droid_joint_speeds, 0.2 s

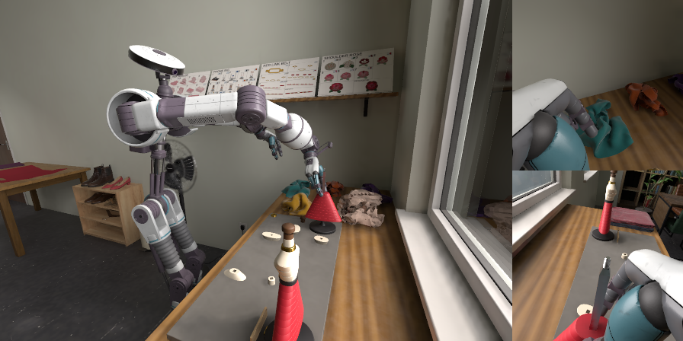R joints 106 4 -124 68 -94 99 4, 785 -53 1006, 35 -17 -92, -42 -91 1, 19, tips 24 30 153, 23 84 155, 9 56 79. L joints 91 55 -86 133 47 -115 153, 572 244 1123, 38 -9 -92, -24 -97 0, 43, tips 22 -14 153, 22 -101 155, 9 -54 93. Torso joints 554. Base. Camera 639 -1113 1378, -14 96 -25, 99 14 -4

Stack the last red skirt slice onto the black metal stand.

[0.00, 0.00, 0.00, 0.01, 0.00, 0.00, 0.00, 0.88, -0.007, -0.062, 0.017, -0.012, 0.074, 0.020, 0.000, -0.003, 0.010, 0.00, 0.00, 0.00, 0.00, 0.00, 0.00, 0.00, 0.64, 0.000, 0.000, 0.000, 0.000, 0.000, 0.000, 0.000, 0.000, 0.000, 0.000, 0.000, 0.000, 0.00]
